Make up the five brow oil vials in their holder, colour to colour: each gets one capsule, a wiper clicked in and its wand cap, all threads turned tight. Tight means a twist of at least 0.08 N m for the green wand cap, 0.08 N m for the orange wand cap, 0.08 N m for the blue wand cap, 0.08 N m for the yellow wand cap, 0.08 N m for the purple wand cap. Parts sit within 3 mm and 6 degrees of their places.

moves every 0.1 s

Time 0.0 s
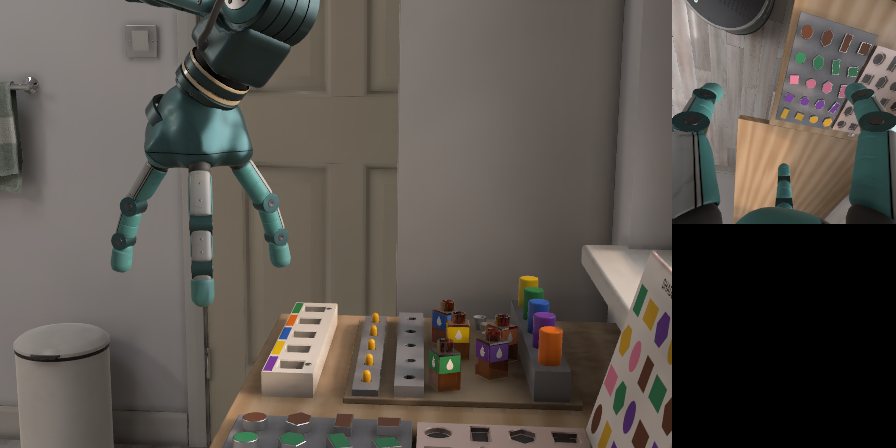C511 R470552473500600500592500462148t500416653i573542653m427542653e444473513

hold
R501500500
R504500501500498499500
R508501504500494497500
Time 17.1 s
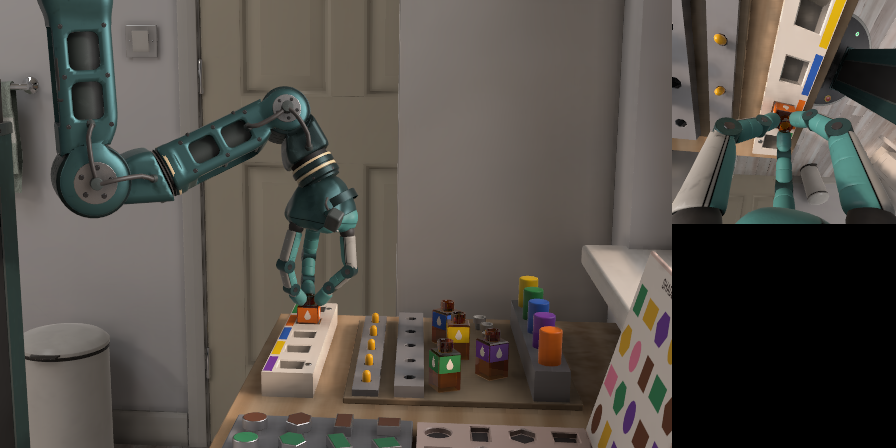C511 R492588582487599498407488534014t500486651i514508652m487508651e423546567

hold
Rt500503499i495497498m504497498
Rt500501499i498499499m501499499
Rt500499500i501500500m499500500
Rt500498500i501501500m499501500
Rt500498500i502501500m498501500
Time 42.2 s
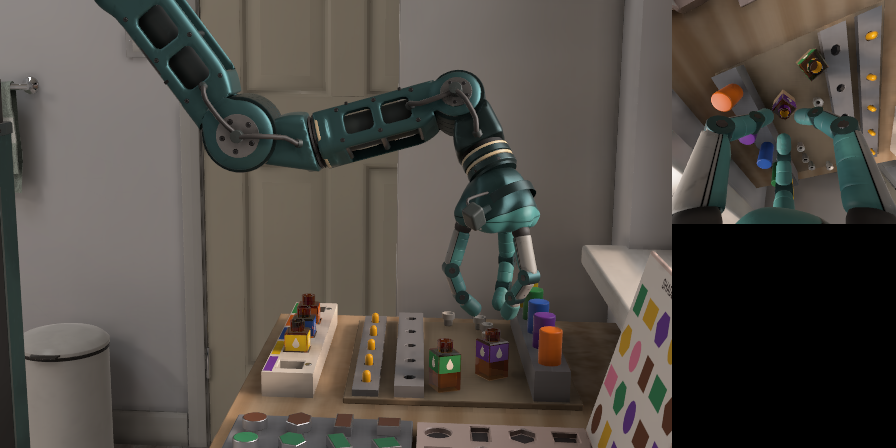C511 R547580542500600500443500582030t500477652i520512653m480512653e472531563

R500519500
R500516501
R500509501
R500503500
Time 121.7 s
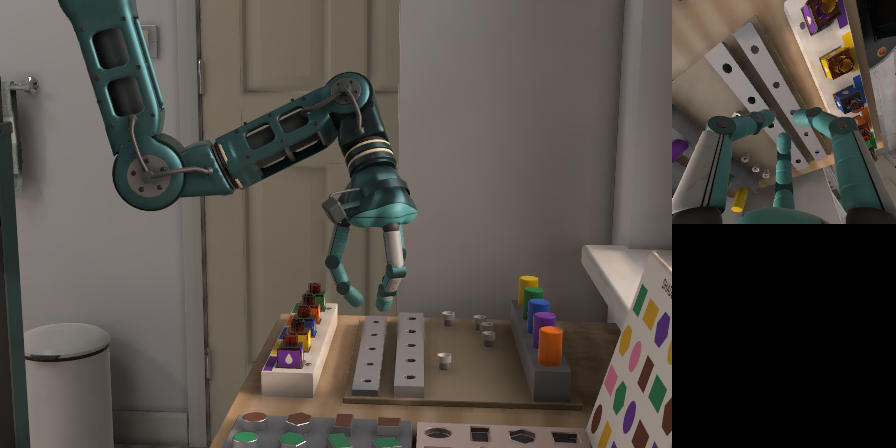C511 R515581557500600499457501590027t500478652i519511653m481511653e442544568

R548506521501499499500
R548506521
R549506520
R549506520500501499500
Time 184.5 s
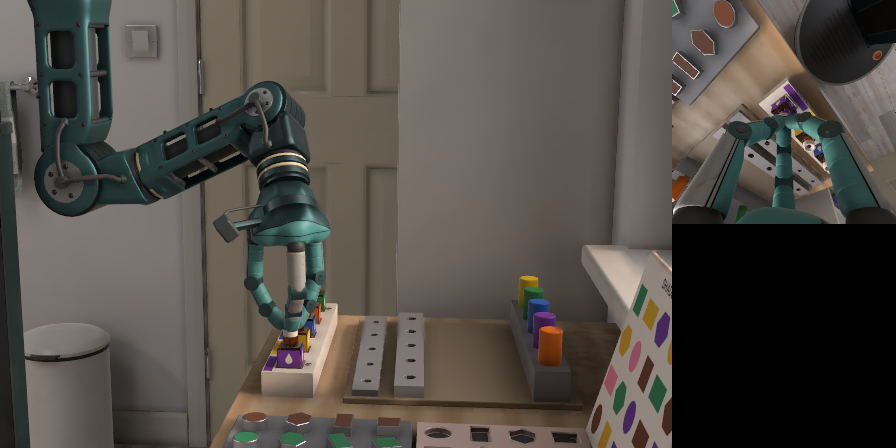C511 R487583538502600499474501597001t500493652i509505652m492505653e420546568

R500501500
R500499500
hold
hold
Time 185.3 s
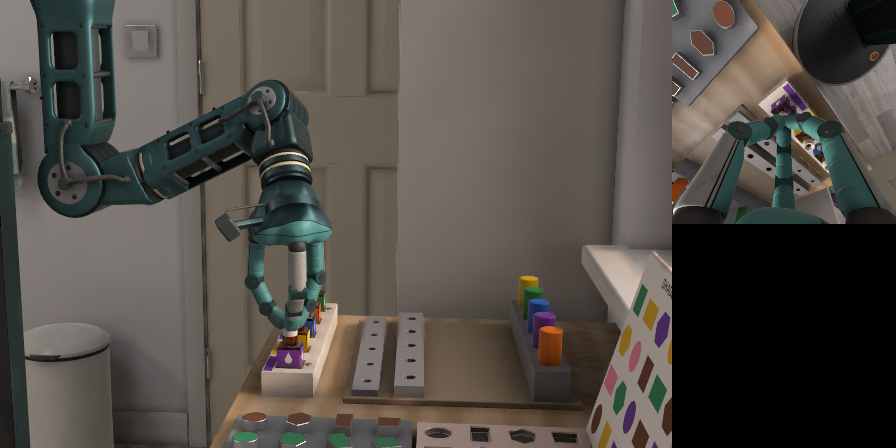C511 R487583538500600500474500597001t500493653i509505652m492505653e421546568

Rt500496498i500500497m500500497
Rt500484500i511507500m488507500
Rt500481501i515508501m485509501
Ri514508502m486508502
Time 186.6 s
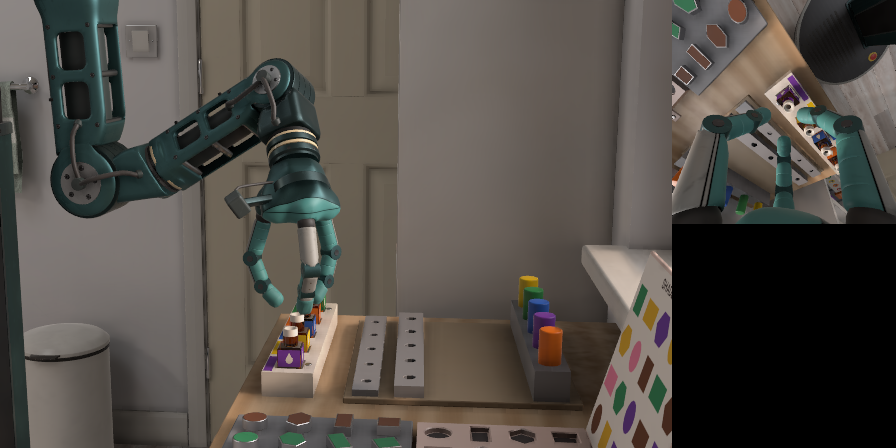C511 R491575538501600500471500596037t500473653i523513653m476514653e425546567

R543485505500491501500
R548491505500491500500
R549495505500492500500
R549497504500493500500
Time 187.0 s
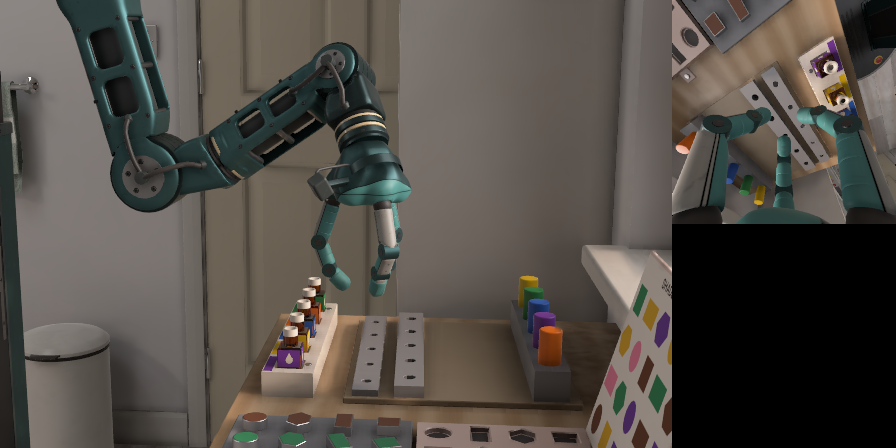C511 R512571540500600500459500591037t500473653i523513653m476514653e444544564

R550498504500493499500
R550499504500494499500
R550500504500495499500
R549501503500495499500
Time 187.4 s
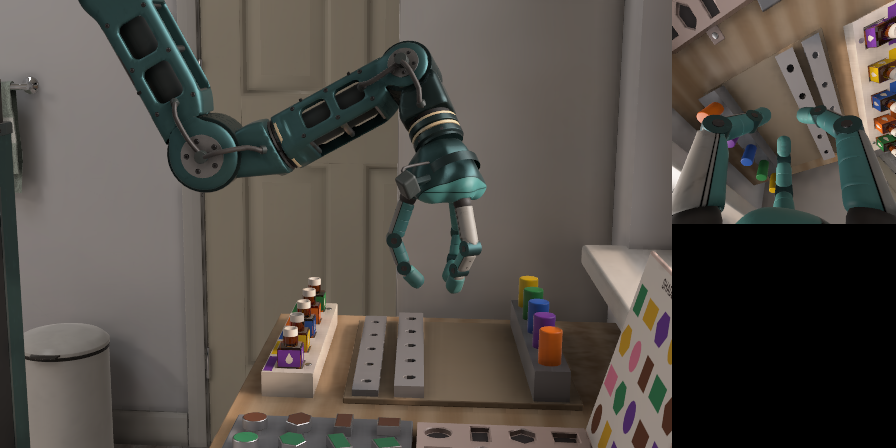C511 R534571542500600500451500587037t500473653i523513653m476514653e461537563

R549501503500495499500
R549501503500496499500
R548502503500497499500
R546503503500497499500
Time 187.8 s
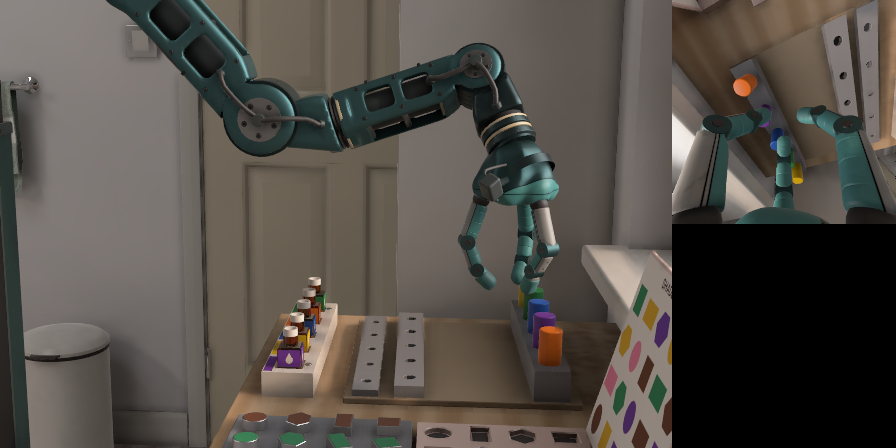C511 R555572543499600500445500584037t500473653i523513653m476514653e478526563

R534507502500497499500
R520512501
R508511500
hold
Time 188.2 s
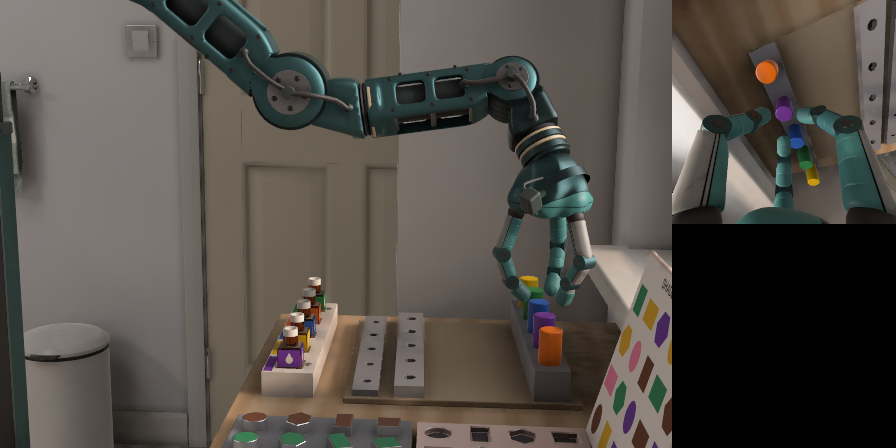C511 R563576544500600500444500583037t500473653i523513653m476514653e487518563

hold
hold
R500501500
hold
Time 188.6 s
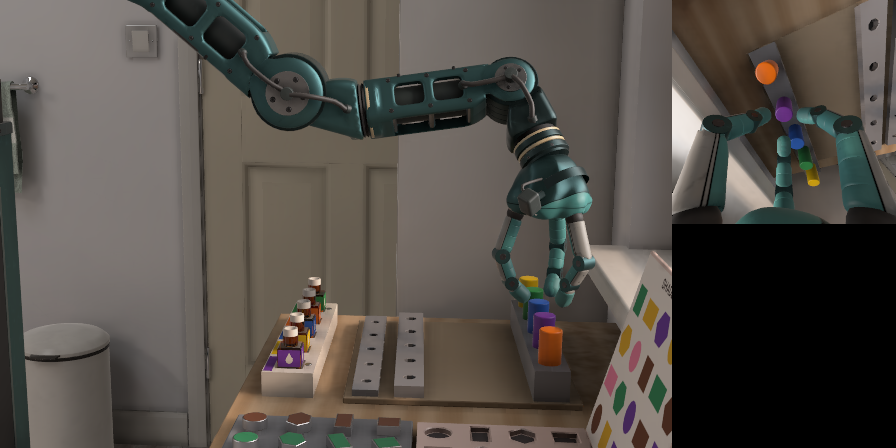C511 R563576544500600500444500583037t500473653i523513653m476514653e487519563

hold
R500508500
R500516500
R500519500
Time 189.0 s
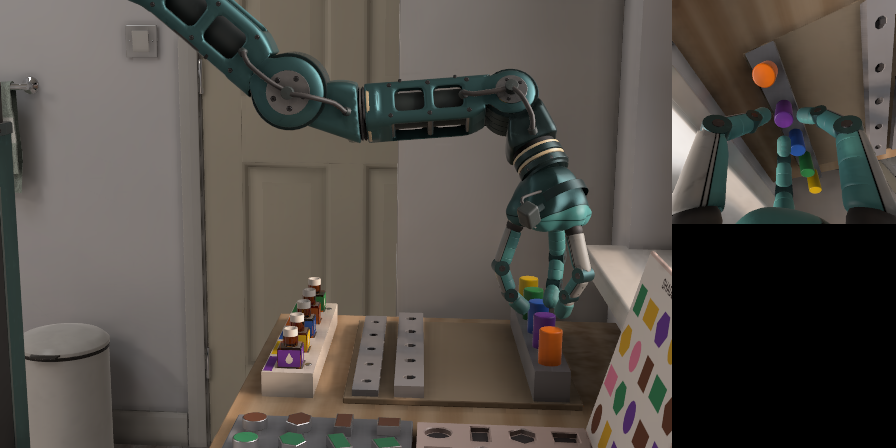C511 R563580544500600500444500583037t500473653i523513653m476514653e487518563

R500516499
R500510499
hold
hold
hold
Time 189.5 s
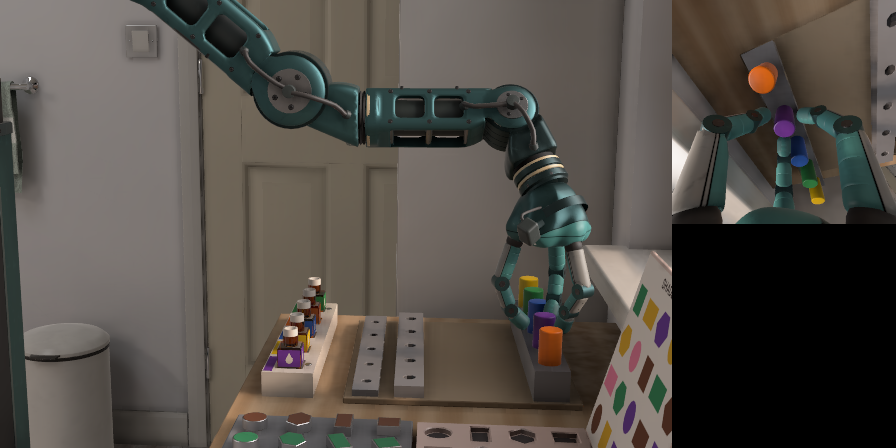C511 R563584543500600500444500583037t500473653i523513653m476514653e487518563

hold
Rt500503500i497498500m503498500
Rt500505500i495497500m505497500
Rt500505500m505497500
Rt500505500i495497500m506497500
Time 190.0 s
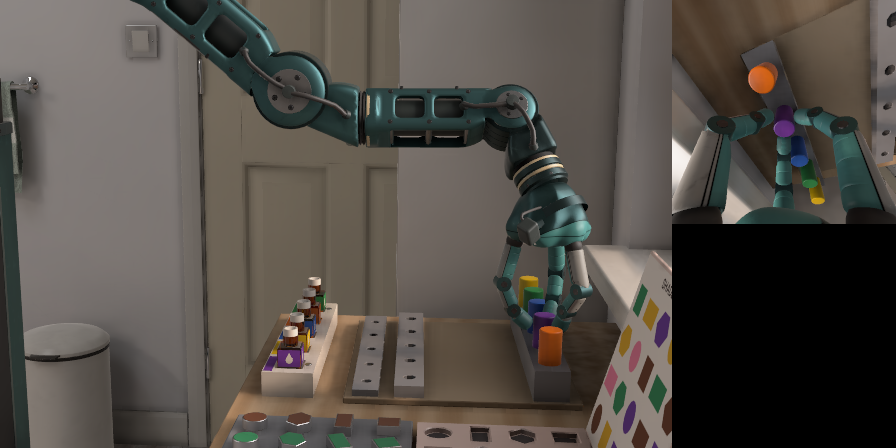C511 R563584543500600500444500583030t500477653i520512653m479512653e487518563

Rt500505500i495497500m506497500
Rt500505500i495497500m506497500
Rt500502499i497498498m504498498
Rt500506497i492495495m509495495
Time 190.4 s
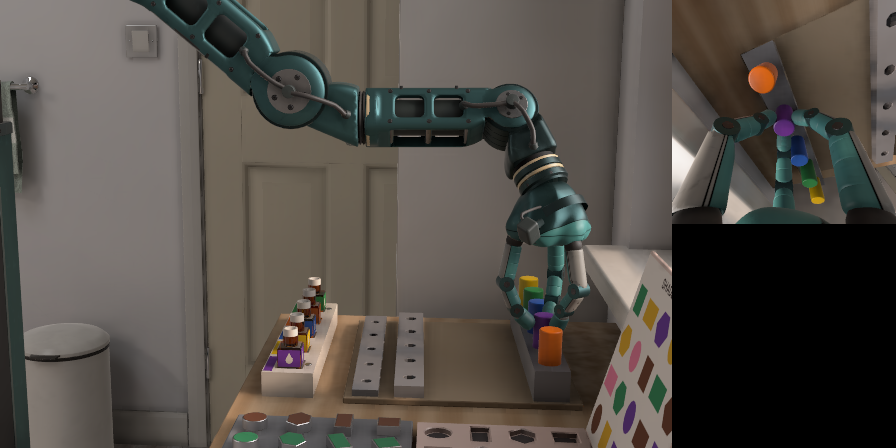C511 R563584543500600500444500583022t500481653i517510654m483510654e487518563

Rt500510495i487492493m514492492
Rt500511494i486492492m515491491
Rt500511495
hold
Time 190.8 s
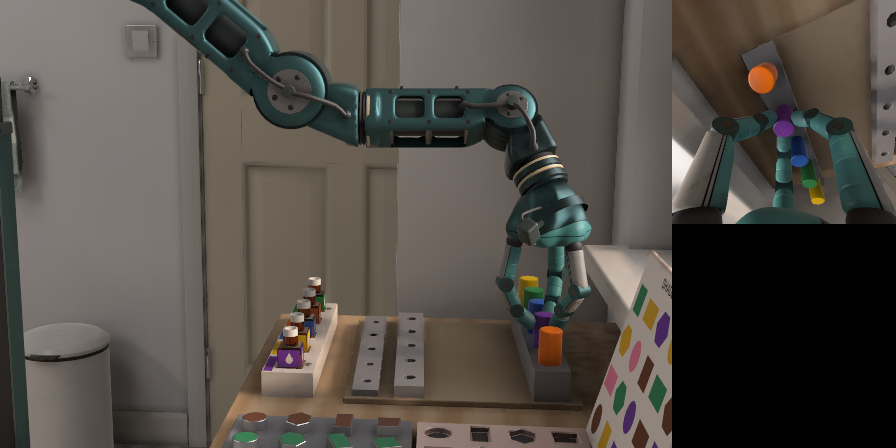C511 R563584543500600500444500583020t500482652i516509652m484509653e487518563

Rm514492492
hold
hold
R500492500
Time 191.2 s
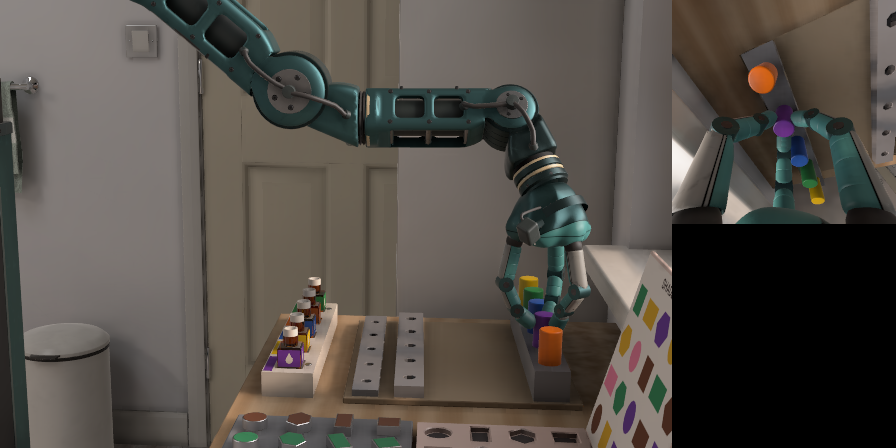C511 R563584543500600500444500583020t500482652i516509652m484509652e487518563

R499484500500499500500
R492476500500498500500
R482473499500497501500
R467479498500494501500
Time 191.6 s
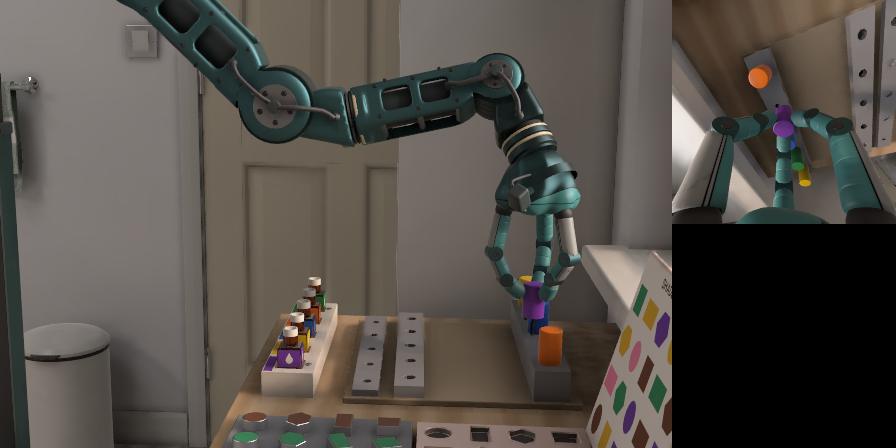C511 R557573543500600500441501580020t500482652i516509652m484509652e483522563

R453488497500492500500
R446492497500491500500
R446493497501491501500
R447493497501492501500
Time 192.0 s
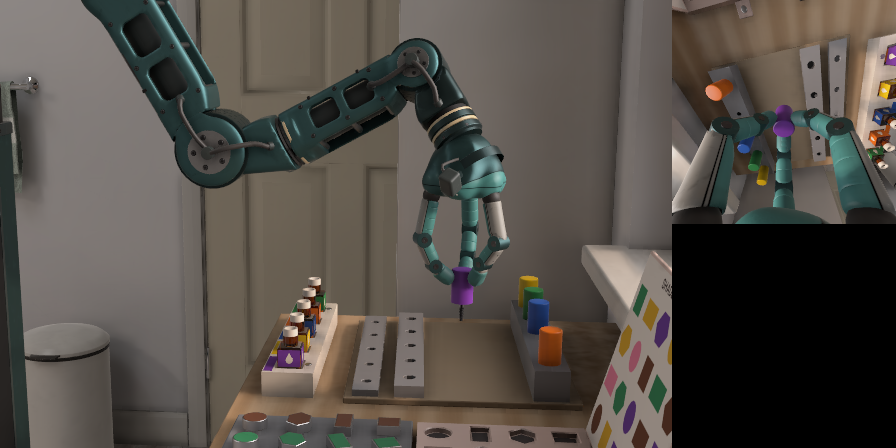C511 R535569542501600500431500572020t500482652i516509652m484509652e464536562

R447494497500492501500
R447494496500492501500
R446494496500493501500
R446495495500494501500
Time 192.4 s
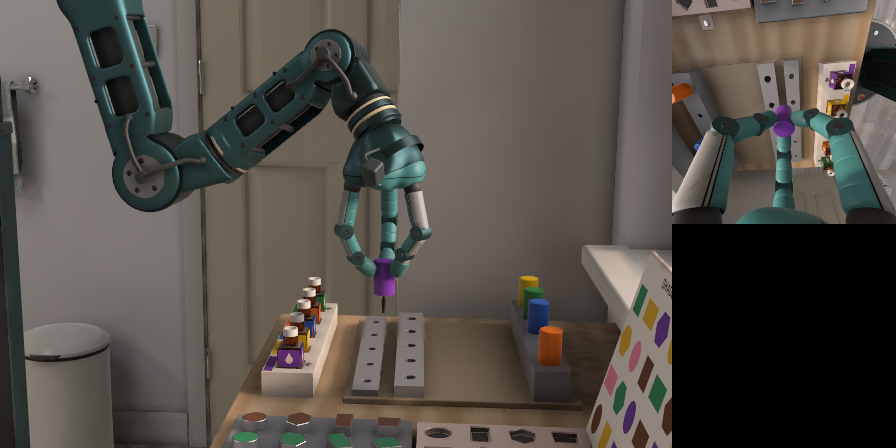C511 R511567540501600500423501564020t500482652i516509652m484509652e445543563

R447496495500495501500
R449497495500496501500
R453500495500497501500
R467507496
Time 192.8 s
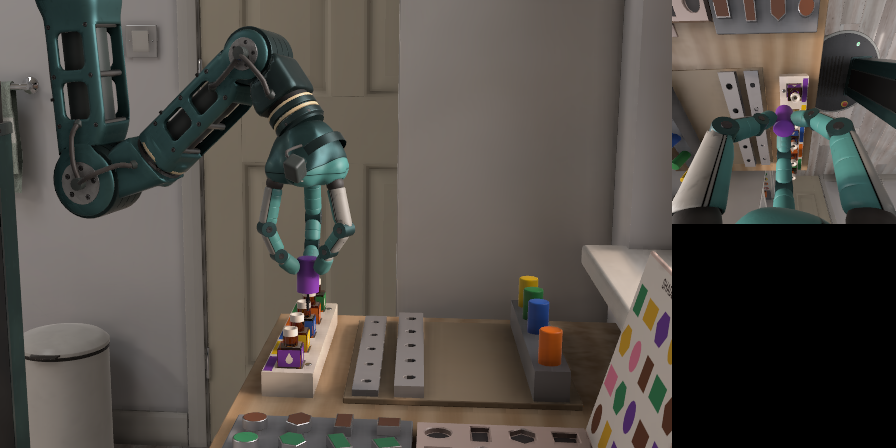C511 R492566539500600500420501560020t500482652i516509652m484509652e426546566

R482513497
R493511498
hold
R500500500
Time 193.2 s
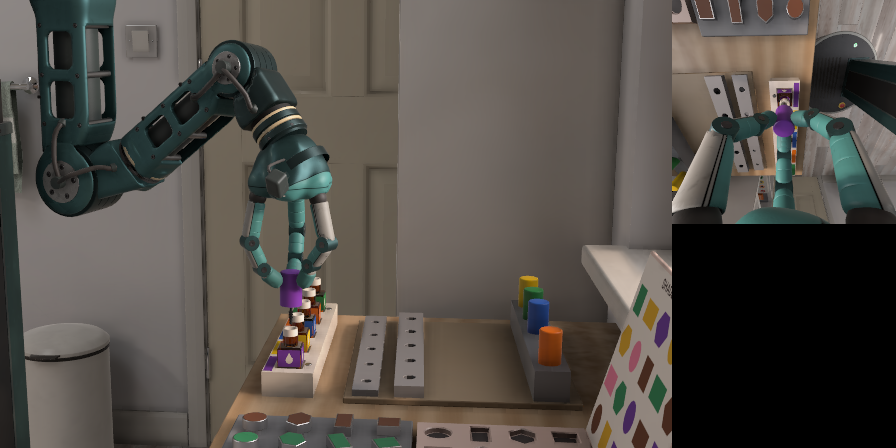C511 R487570538500600500420500560020t500482652i516509652m484509652e420546568

hold
hold
hold
hold
R500502500499500499500
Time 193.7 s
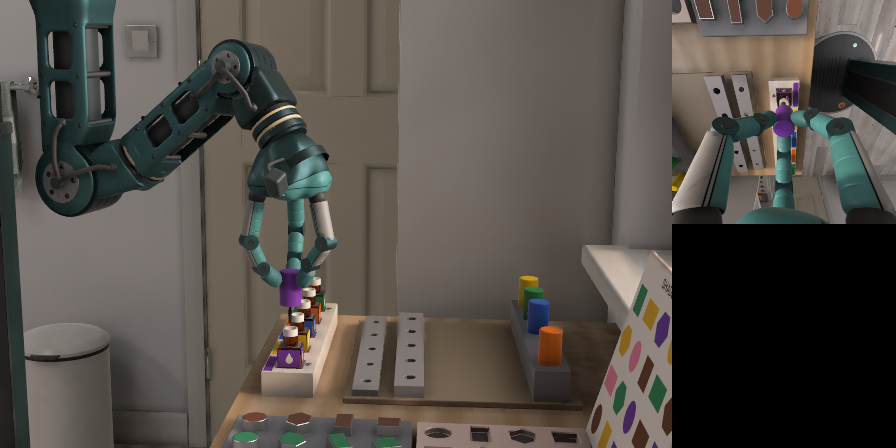C511 R487569538500600500420500560020t500482652i516509652m484509652e420546568

R499503501498500498500
R499505501
R500507500500500499500
R500508500
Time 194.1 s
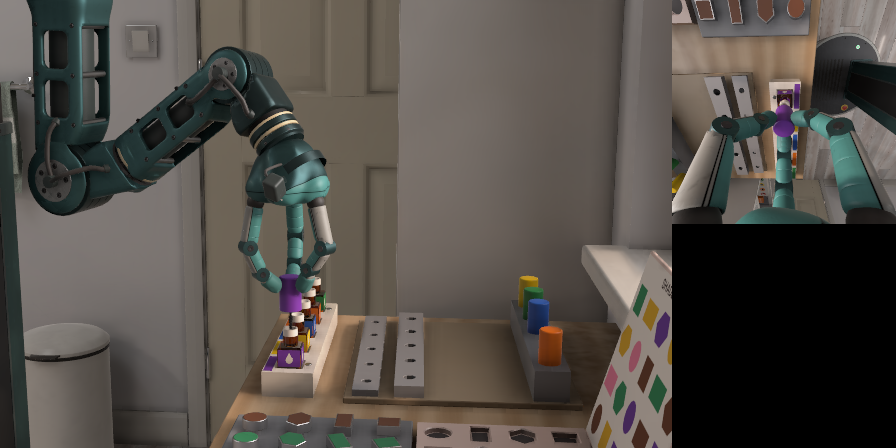C511 R487572538502600498420503560020t500482652i516509652m484509652e417546569

R500508500
R500509500
R500510500
R500510500
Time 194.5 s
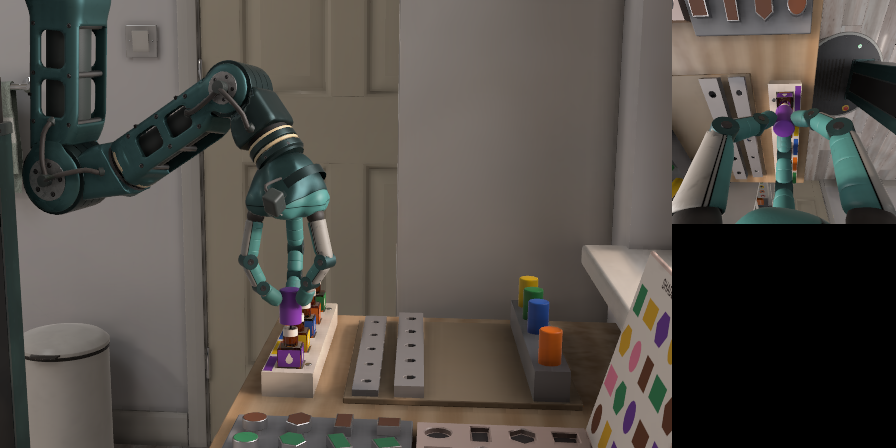C511 R487575538502600498420503560020t500482652i516509652m484509652e415545570

R500510500
R500509500
R499509500
hold
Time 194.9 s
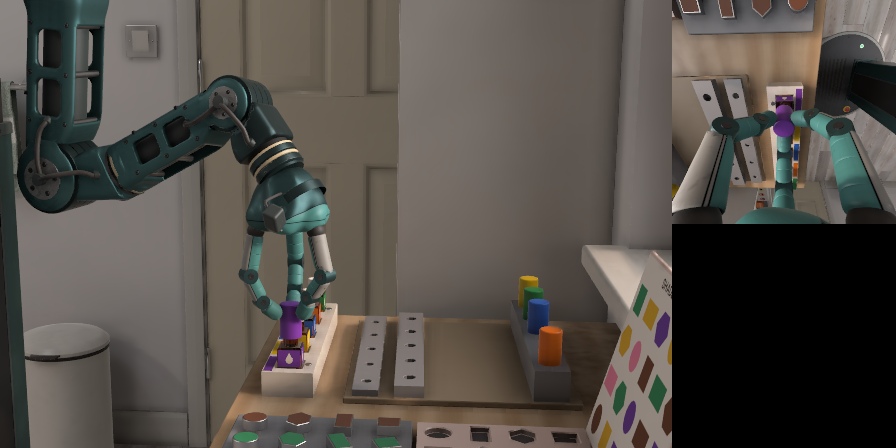C511 R487580538502600498420502560020t500482652i516509652m484509652e413545571

R500502500
hold
hold
R500500500500512500500
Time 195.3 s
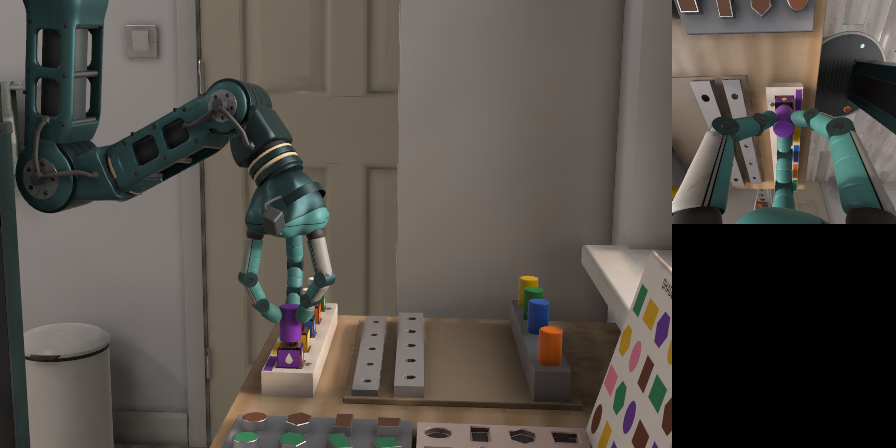C511 R487580538502600498420503560020t500481652i516509652m484509652e413545571

R500500500500525500500
R501500500500533500500
R501500500500538500500
R501500500500541501500
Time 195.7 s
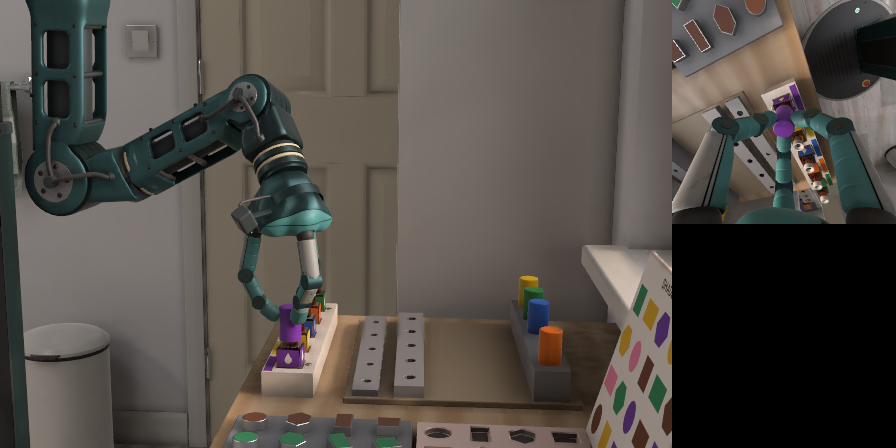C511 R487580538501600498455503589020t500481652i516509652m484509652e417546568

R500500500500540501500
R500500500500536500500
R500500500500529500500
R501500500500517501500
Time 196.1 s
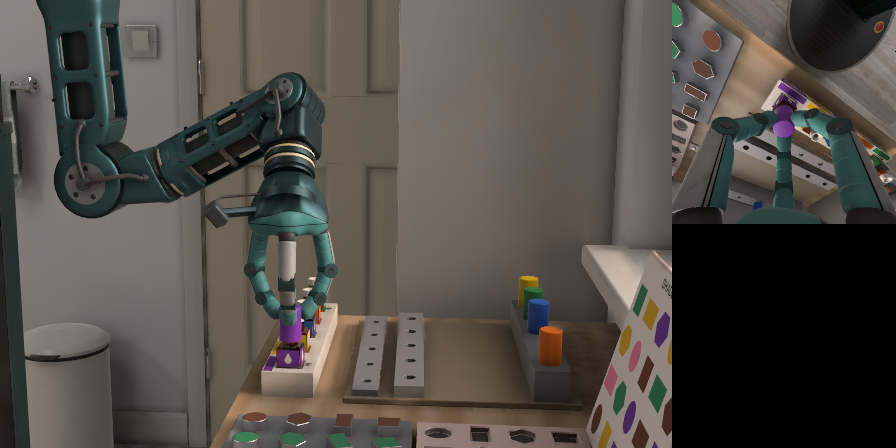C511 R487580538500600498507502600020t500481652i516509652m484509652e427546567

hold
R500500500
hold
Rt500508496i490494495m510493495
Rt500503499i497498499m504498499
Rt500499500i501500500m499500500
Rt500499500
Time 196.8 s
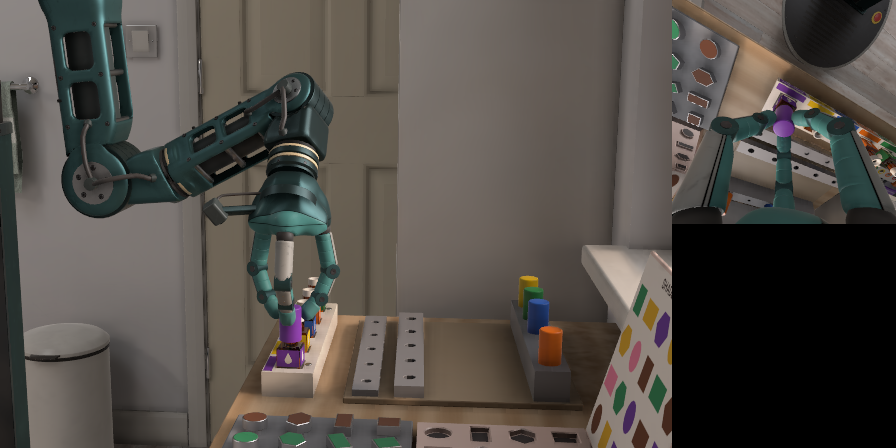C511 R487580538499600498512502599024t500480652i517510652m482510653e428546566

Rt500498500i501501500m499501500
Rt500498500i502501500m498501500
Rt500494500i505503500m494503500
Ri505503500
hold
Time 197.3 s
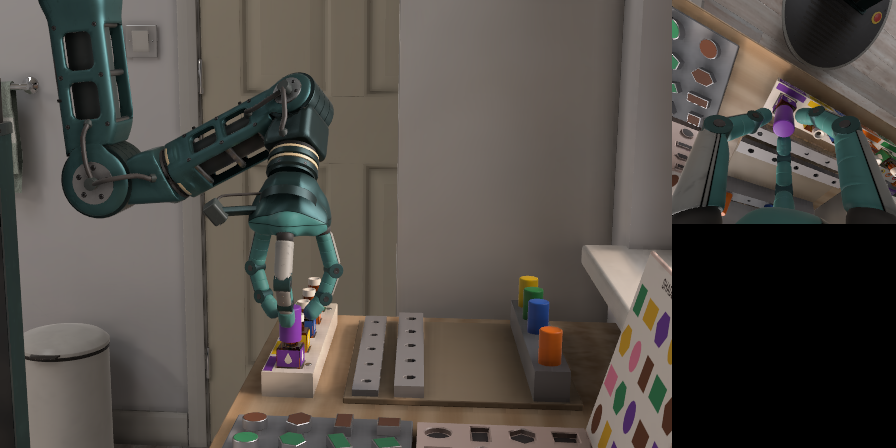C511 R487580538499600498512502599035t500474652i522513652m478513653e428546566

hold
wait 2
R500498500
R500488500
R502478501500499500500
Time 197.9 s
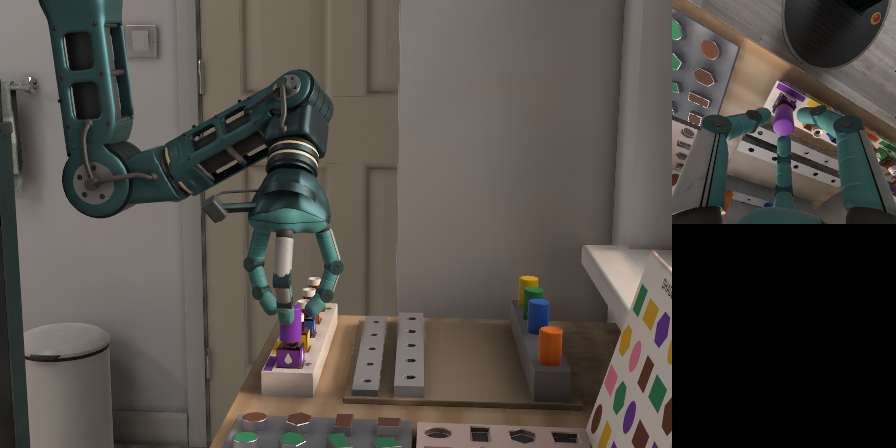C511 R487578538499600498512502599037t500473652i523513652m477514653e429546566

R511475504500494500500
R523478507500489500500
R537487503500487500500
R547496497501487500500
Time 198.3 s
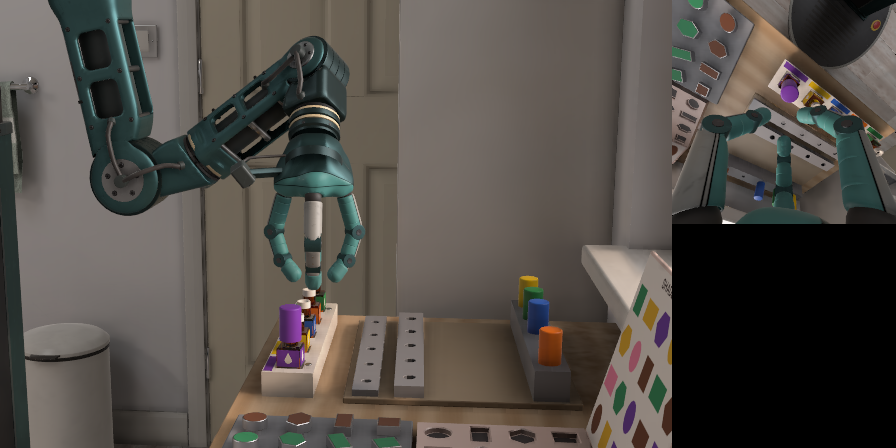C511 R496569539500600497498503600037t500473652i523513653m477514653e439545565

R552501494501488500500
R552502492501488499500
R551502491500488499500
R551502491500489499500
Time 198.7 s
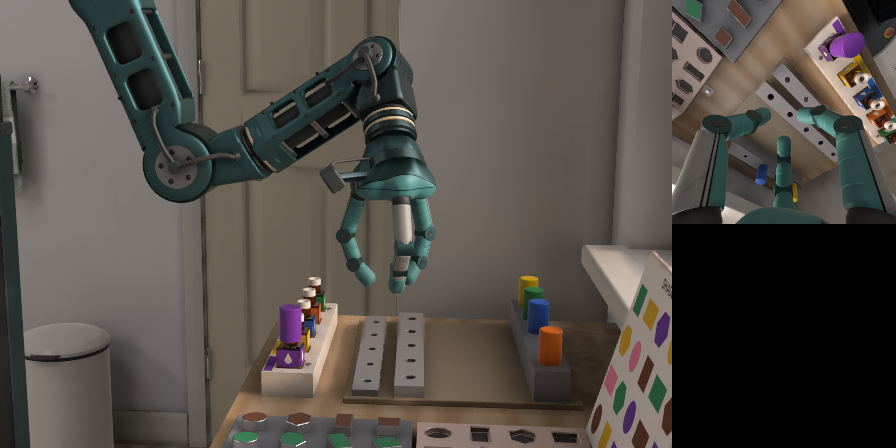C511 R519570536499600498480501598037t500473652i523513652m477514653e456540563

R551503492501490499500
R552504491501490499500
R552504490500490499500
R551503490500490499500
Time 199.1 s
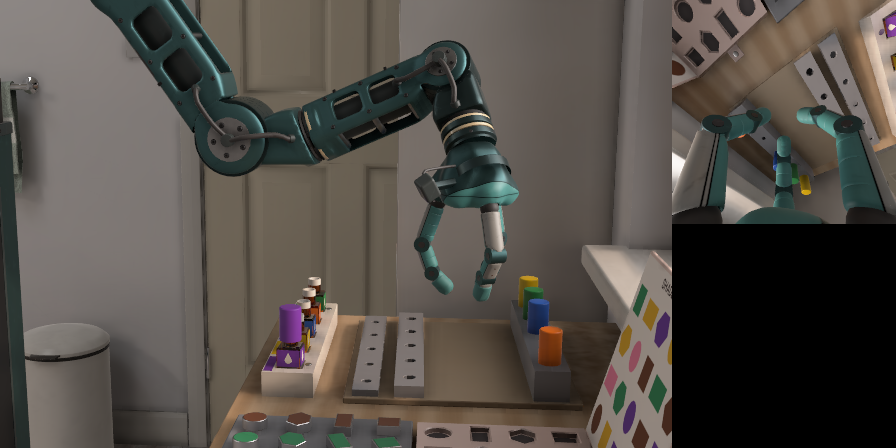C511 R541571532499600499465500594037t500473652i523513652m477514653e472530559

R549503491501490499500
R545505492501491499500
R532510495500494499500
R517514497
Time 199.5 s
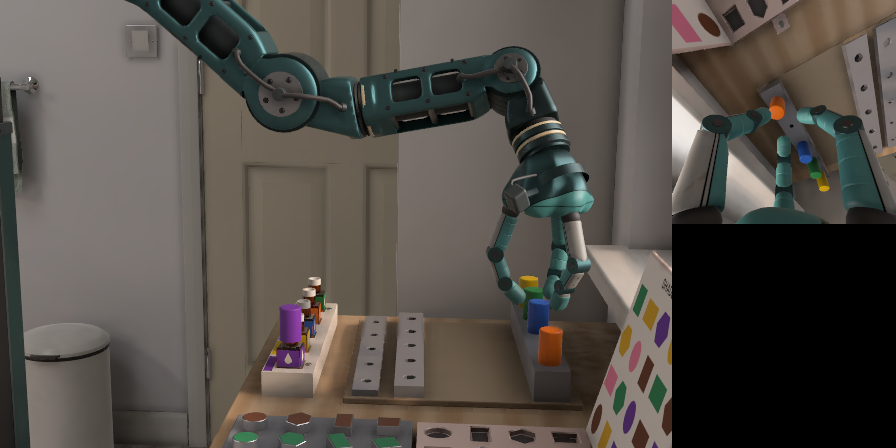C511 R560573529499600500453499588037t500473652i523513652m477514653e487517556

R507510499500499499500
hold
R500500500500500499500
hold
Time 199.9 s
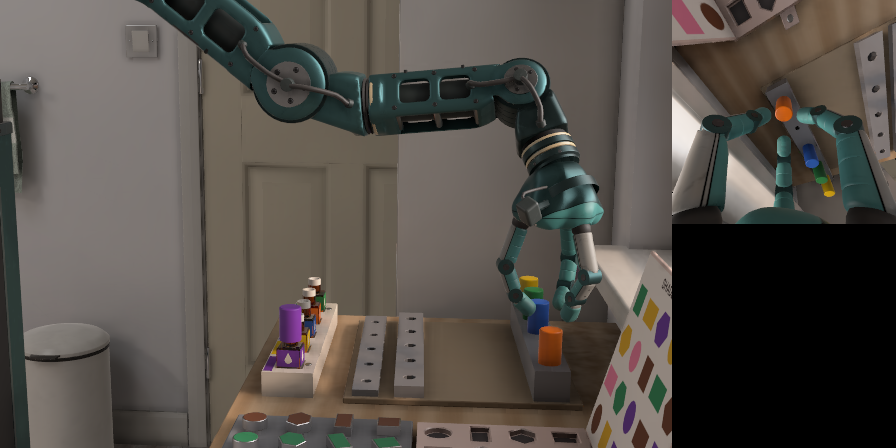C511 R561576529500600500452500588037t500473652i523513652m477514653e488516556

hold
R500506500
R500512500
R500514500
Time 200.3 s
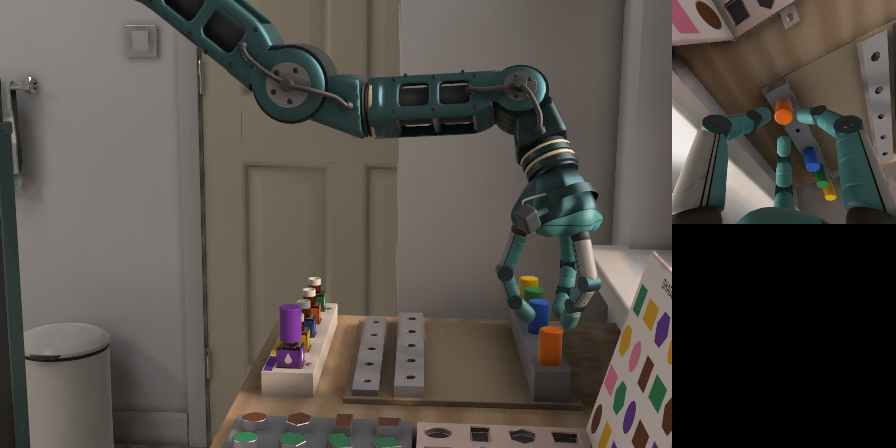C511 R561579529500600500452500588037t500473652i523513652m477514653e488516556

R500513500
R500512500
R500510500
R500506500
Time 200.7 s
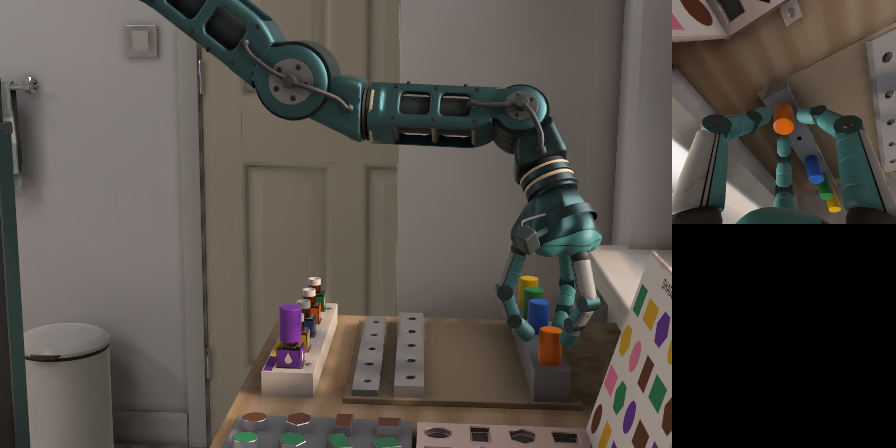C511 R561584529500600500452500588037t500473652i523513652m477514653e489515555

hold
hold
hold
Rt500505500i496497500m505497500
hold
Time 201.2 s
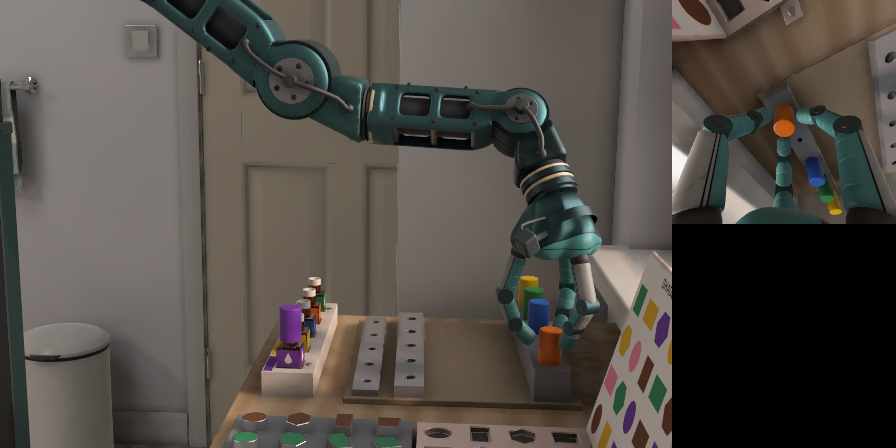C511 R562584529500600500452500588033t500476652i521512653m478512653e489514555

Rt500505500i496497500m505497500
Rt500505500i495497500m505497500
Rt500505500m505497500
Rt500505500i495497500m505497500
